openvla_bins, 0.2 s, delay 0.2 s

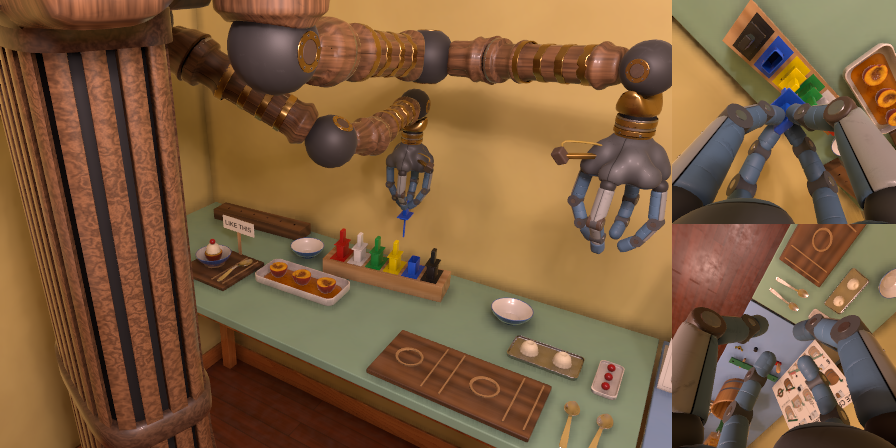R 466 21 959, -1 90 43, 72 -30 63, 55, tips 0 -37 179, 27 0 179, 0 37 179, -27 0 179. L 201 -62 1599, -2 90 43, -43 38 -82, 17, tips 0 17 177, 12 0 178, 0 -19 178, -12 0 178. Base. Camera 898, 1 -90 -43

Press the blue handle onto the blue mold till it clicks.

128 128 128 128 128 128 72 128 128 128 128 128 128 128 128 128 128 128 128 134 143 130 128 128 128 2 128 128 128 128 128 128 128 128 128 128 128 128 128 128 128
